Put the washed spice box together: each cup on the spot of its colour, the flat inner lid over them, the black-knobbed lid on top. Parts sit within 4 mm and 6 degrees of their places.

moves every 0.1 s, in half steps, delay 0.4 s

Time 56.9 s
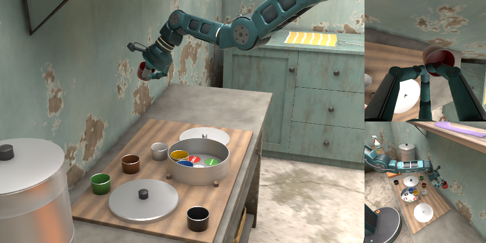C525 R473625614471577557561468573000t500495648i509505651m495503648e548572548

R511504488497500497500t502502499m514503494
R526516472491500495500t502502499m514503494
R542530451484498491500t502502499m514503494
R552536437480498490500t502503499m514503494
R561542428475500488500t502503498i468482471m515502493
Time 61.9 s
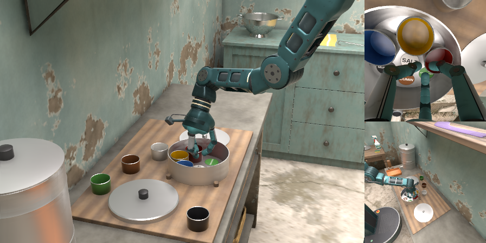C525 R514668565500599511553491585018t500482652i515509652m485509652e569593529

R505506391470500515500
R506512386470500515500
R506516386468502517500
R507516389468502517500
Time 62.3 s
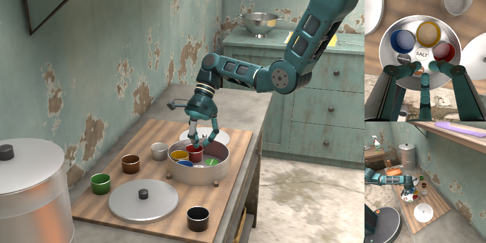C525 R514661555493600498553506585019t500482652i516509652m485509652e575597524

R507514389468500517500
R508514388470500518500
R507516389470502518500
R507518392471502517500
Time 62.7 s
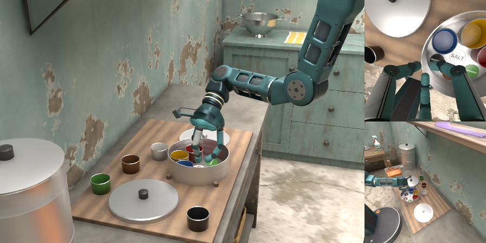C525 R515663531481595476551530580019t500482652i516509652m484509652e583600514

R505520412474500514500
R506526435479500511500
R503522464486500506500
R501512487494500503500
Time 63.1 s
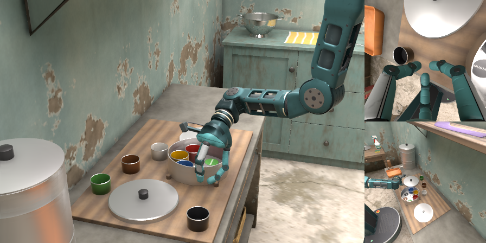C525 R516666508470585457547552571019t500482652i516509652m484509652e591602507

hold
hold
R498514493t500498500i501501500m499501500
R495530487499500501500t500497500i503502500m497502500
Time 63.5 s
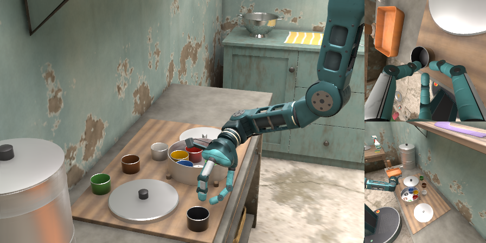C525 R517670496465577447543564564020t500482652i516509652m484509652e591602506

R495538487t500497500
R495534493
R499520499
R500506500
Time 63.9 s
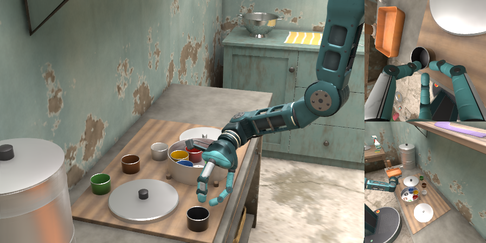C525 R517672495465577447543564564021t500481652i516509652m484509652e589601507

hold
hold
Rt500505500i496498500m504498500
hold
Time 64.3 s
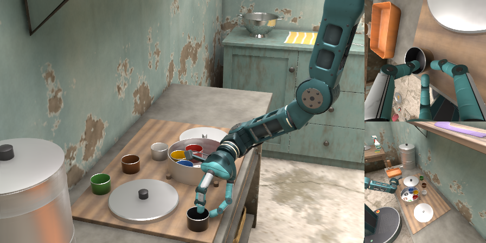C525 R516677493464576446542565564026t500479652i519511652m481511652e586601509

Rt500505500i496498500m504498500
Rt500505500i496498500m504498500
Rt500505500i496498500m504498500
Rt500505500i496498500m504498500
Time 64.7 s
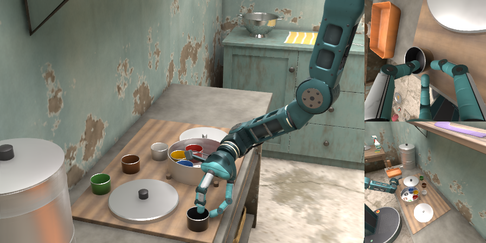C525 R516677493464576446542564564023t500481653i517510652m483510652e586601509

Rt500501500i499500500m501500500
Rt500510494i487493492m513493492
Rt500519488i476486483m524486483
Rt500521486i474485480m526485480
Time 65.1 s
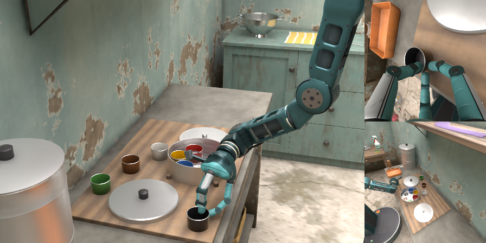C525 R516677493464576446542564564013t500487653i514508653m487508653e586601509

R500488503i480488485m520488485
R499466507504498498500t500521487i480488485m520488485
R501448523510496495500t500522486i480488484m520488484
R503440544517494491500i480488484m520488484
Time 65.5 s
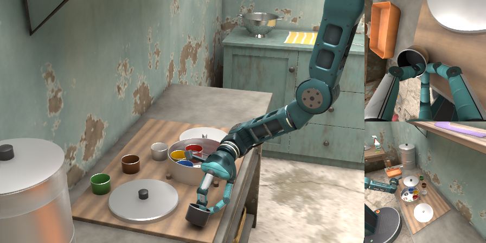C525 R516677493464576446542564564000t500490651i506504649m494504649e586601509

R503444571522492488500t500523485i479487483m521487483
R503454592526490486500t500524484i479486482m521487482
R502464605528490485500i479486482m521486482
R503470606529492483500i479486483m520486483
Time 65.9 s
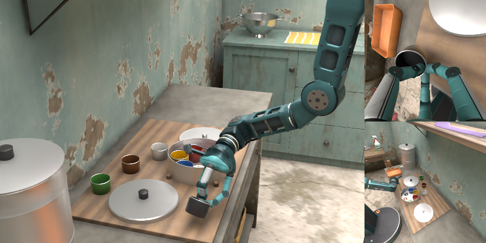C525 R516668498468581451543559569000t500490651i505503649m495503648e591602506

R505470607529492483500i480486483m520486483
R503470606530490485500i480486483m520486483
R503472603528490485500t500525483i480485482m520485482
R503474600528490485500i480485482m519485482
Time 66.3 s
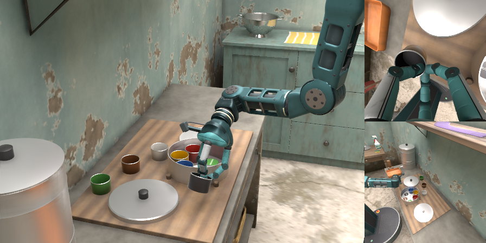C525 R517661516478591464543542580000t500490651i505503649m495503648e586601511

R504484588523492486500i481485482m519485482
R503498568519494491500i481485483m519485483
R503506541512496492500i481484483m519484483
Ri481484483m519484483
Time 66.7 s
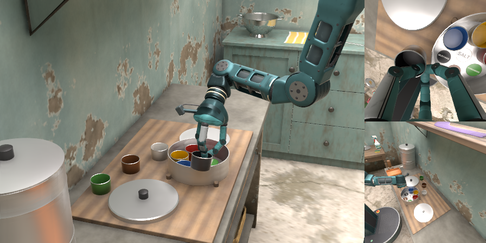C525 R519655541492598484541518590000t500490651i505503649m495503649e578598520

Ri481484483m518484483
Ri481484483m518484483
Ri482484483m518484483
Rt500526482i482484483m518484483
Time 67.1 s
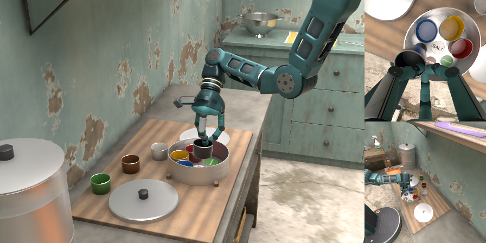C525 R519655551498600493539507592000t500490651i505503649m495503649e574597524

R500504500i482484483m518484483
R500522497501500499500i482484483m517484483
R501542496503500494500i482483484m517484484
R500554494501500493500i483483484m517483484
